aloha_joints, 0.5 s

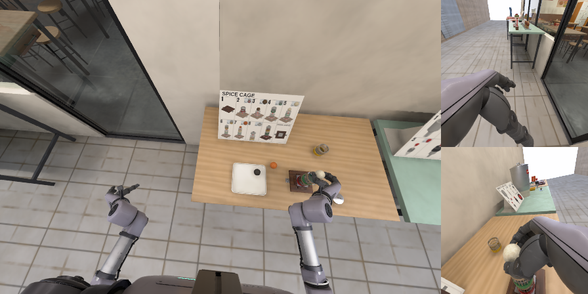R joints -27 17 115 -37 -57 131, 387 -433 188, 74 1 -67, 1 -100 0, 33, tips 15 21 124, 22 69 125, 5 68 126, -12 42 56, -28 39 51. L joints -41 23 114 -29 -66 145, 259 475 109, 57 6 -82, 24 -97 10, 96, tips 15 12 123, 26 -105 124, 5 -106 125, -16 -106 122, -40 -102 103. Torso joints 586. Base. Camera 216 5 874, 36 3 -93, 9 -100 0
[-0.712, 0.408, 1.991, -0.512, -1.144, 2.537, 1.00, 0.015, 0.012, 0.123, 0.026, -0.105, 0.124, 0.005, -0.106, 0.125, -0.016, -0.106, 0.122, -0.040, -0.102, 0.103, -0.469, 0.290, 2.013, -0.653, -1.000, 2.289, 0.34, 0.015, 0.021, 0.124, 0.022, 0.069, 0.125, 0.005, 0.068, 0.126, -0.012, 0.042, 0.056, -0.028, 0.039, 0.051, 0.586, 0.000, 0.000, 0.000]

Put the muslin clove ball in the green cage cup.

[-0.713, 0.409, 1.991, -0.512, -1.141, 2.539, 1.00, 0.015, 0.012, 0.123, 0.026, -0.105, 0.124, 0.005, -0.106, 0.125, -0.016, -0.106, 0.122, -0.040, -0.102, 0.103, -0.468, 0.289, 2.012, -0.655, -1.000, 2.290, 0.18, 0.016, 0.035, 0.121, 0.022, 0.062, 0.123, 0.005, 0.060, 0.122, -0.012, 0.042, 0.056, -0.027, 0.040, 0.051, 0.586, -0.002, 0.000, 0.002]
